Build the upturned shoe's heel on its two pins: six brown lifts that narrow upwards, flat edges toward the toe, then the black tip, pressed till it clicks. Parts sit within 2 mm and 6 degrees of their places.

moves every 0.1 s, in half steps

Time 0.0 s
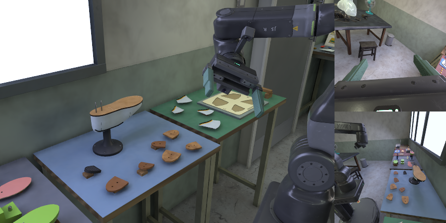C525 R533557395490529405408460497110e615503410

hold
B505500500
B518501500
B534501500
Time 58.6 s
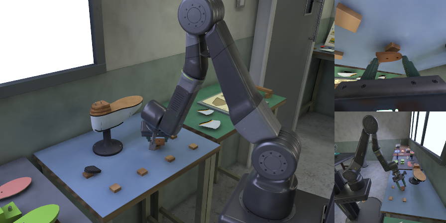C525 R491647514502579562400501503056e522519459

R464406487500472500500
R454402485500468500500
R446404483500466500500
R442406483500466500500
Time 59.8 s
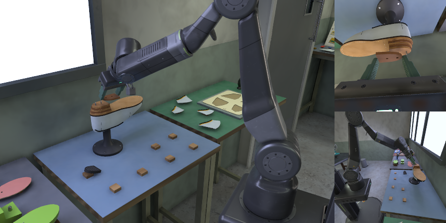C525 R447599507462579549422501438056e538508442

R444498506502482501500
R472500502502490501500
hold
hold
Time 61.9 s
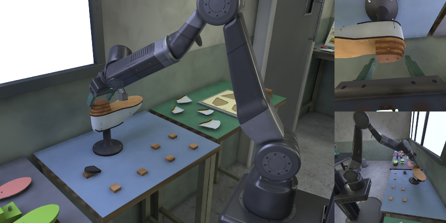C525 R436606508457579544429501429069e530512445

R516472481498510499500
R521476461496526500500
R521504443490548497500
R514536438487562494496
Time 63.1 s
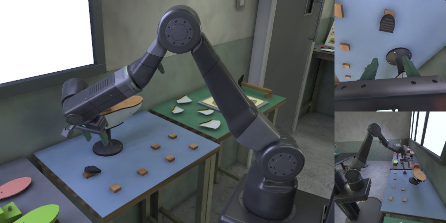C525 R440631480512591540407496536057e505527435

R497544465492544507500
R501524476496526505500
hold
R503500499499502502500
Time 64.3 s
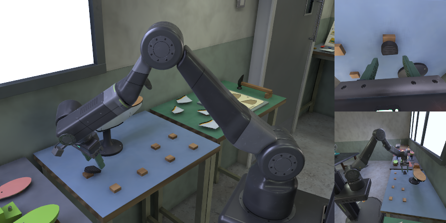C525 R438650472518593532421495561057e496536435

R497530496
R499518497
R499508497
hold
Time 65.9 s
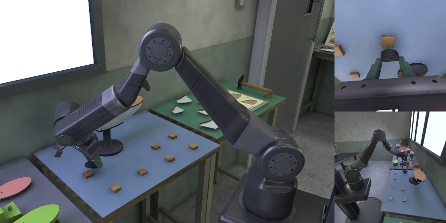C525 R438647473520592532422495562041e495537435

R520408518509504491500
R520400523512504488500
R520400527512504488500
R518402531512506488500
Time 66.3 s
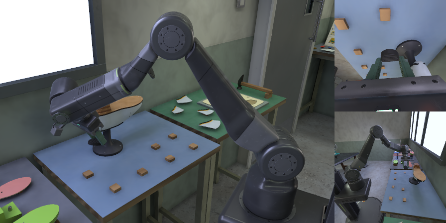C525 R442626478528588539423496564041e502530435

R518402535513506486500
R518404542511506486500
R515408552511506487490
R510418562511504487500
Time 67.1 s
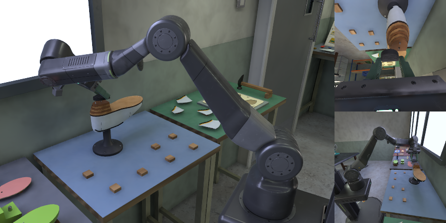C525 R443597503547574549428500569041e500533445

R484506548505502494500
R493504523504500495500
R499500506
hold
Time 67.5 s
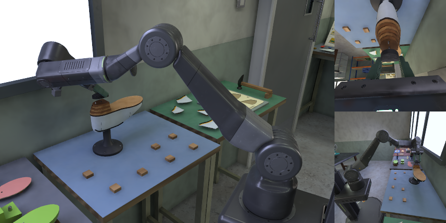C525 R441598510550570551429500570040e495539448

hold
hold
hold
R503512499499500502500
R503524499
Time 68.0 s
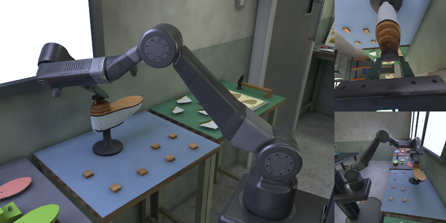C525 R440600510549571550429500570040e495539448

R503526499499502502500
R502520501
R505516503
R505520503
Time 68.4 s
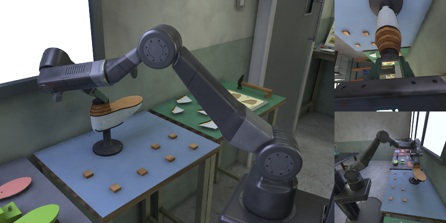C525 R441603510549571550429499570040e495540448

R507526503
R506530505
R508530506
R506528505
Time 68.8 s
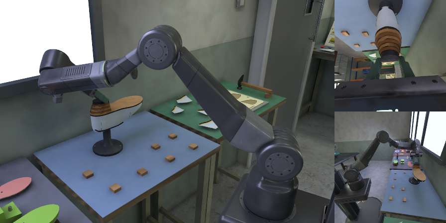C525 R441604510549570551429498570041e494540448

R505520503
R504510502
R503502499
R501494498
R501492498
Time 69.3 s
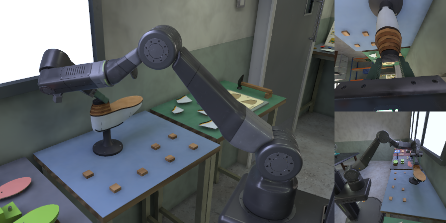C525 R441604510549571551429499570040e494540448

hold
hold
R503494499498500499515
hold
hold
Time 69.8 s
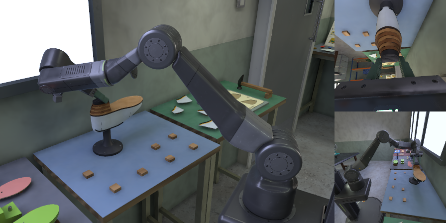C525 R441604510549571550429499570046e495540448

hold
hold
R502498501
R497490496
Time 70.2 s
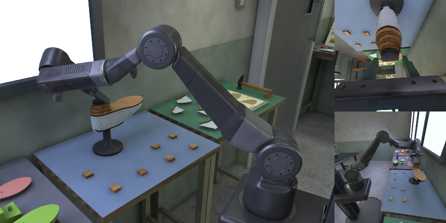C525 R440603510550571550429500570055e494540448

R490474489
R489456477500500500507
R491436467
R509430462500500500526
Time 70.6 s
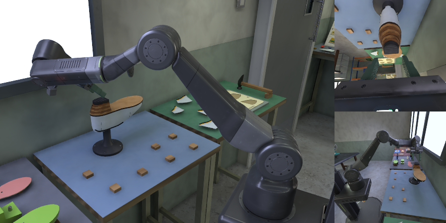C525 R438594505550571550429500570055e494539446

R536436462
R549450468500500500522
R544464479
R526480488
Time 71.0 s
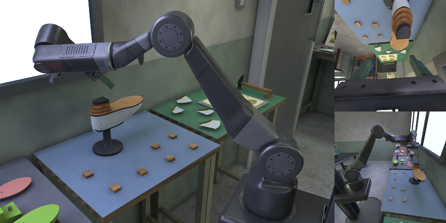C525 R446583498549571550429500570090e503530442

R512492494500500500500
hold
hold
hold
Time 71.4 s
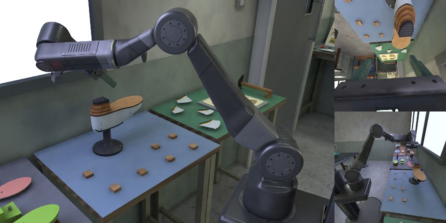C525 R447582498549571550429500570090e504528441

hold
hold
hold
hold
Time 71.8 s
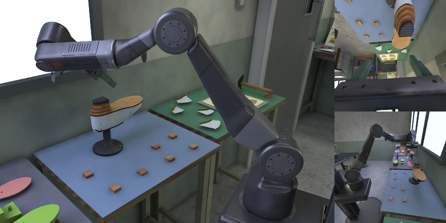C525 R447582498549571550429500570090e504528441

hold
hold
hold
hold
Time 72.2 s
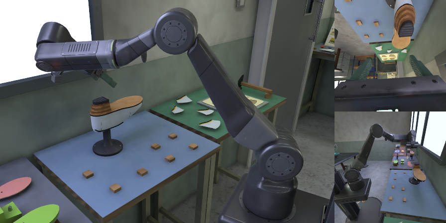C525 R447582498550571550429500570090e504528441

done
